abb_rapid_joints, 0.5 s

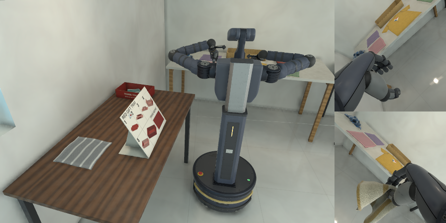R joints 104 59 -95 133 45 -68 75, 521 -164 1018, 34 6 -94, 93 16 34, 4, tips 12 41 122, 21 59 125, 5 61 125, -13 56 122, -28 59 109. L joints 98 55 -74 128 70 -83 60, 482 155 1054, 10 -2 -99, -97 23 -10, 52, tips 15 -13 124, 21 -80 125, 4 -80 126, -13 -81 122, -27 -83 110. Torso joints 620. Base. Camera -1545 166 1703, 85 18 -50, 20 -98 -1
T_ROB_R: MoveAbsJ [103.8,59.2,-95.4,132.9,45.2,-68.0,75.0], vmax, fine, tool0;
T_ROB_R: g_MoveTo 4.4;
T_ROB_R: Set_thumb [12.5,40.7,122.2];
T_ROB_R: Set_index [21.2,59.1,124.8];
T_ROB_R: Set_middle [4.6,61.1,124.8];
T_ROB_R: Set_ring [-13.0,56.5,121.8];
T_ROB_R: Set_little [-28.0,58.7,109.3];
T_ROB_L: MoveAbsJ [97.8,54.7,-73.8,128.1,70.1,-83.5,60.0], vmax, fine, tool0;
T_ROB_L: g_MoveTo 51.9;
T_ROB_L: Set_thumb [15.0,-13.2,124.5];
T_ROB_L: Set_index [21.0,-80.0,125.4];
T_ROB_L: Set_middle [3.9,-80.2,125.8];
T_ROB_L: Set_ring [-12.9,-80.5,121.5];
T_ROB_L: Set_little [-27.4,-82.8,109.6];
Set_torso [619.9];
Set_base [0.0,0.0,0.0];

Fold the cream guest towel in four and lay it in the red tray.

T_ROB_R: MoveAbsJ [103.9,59.3,-95.4,133.1,45.4,-68.2,75.0], vmax, fine, tool0;
T_ROB_R: g_MoveTo 0.0;
T_ROB_R: Set_thumb [16.2,48.1,120.0];
T_ROB_R: Set_index [20.2,53.8,123.0];
T_ROB_R: Set_middle [4.6,57.8,123.6];
T_ROB_R: Set_ring [-13.0,55.9,121.6];
T_ROB_R: Set_little [-27.9,58.6,109.3];
T_ROB_L: MoveAbsJ [97.9,54.9,-73.7,128.4,70.1,-83.6,60.2], vmax, fine, tool0;
T_ROB_L: g_MoveTo 52.1;
T_ROB_L: Set_thumb [15.2,-13.0,124.5];
T_ROB_L: Set_index [21.1,-79.7,125.4];
T_ROB_L: Set_ring [-12.9,-80.7,121.5];
T_ROB_L: Set_little [-27.3,-82.8,109.6];
Set_base [58.0,0.0,0.0];
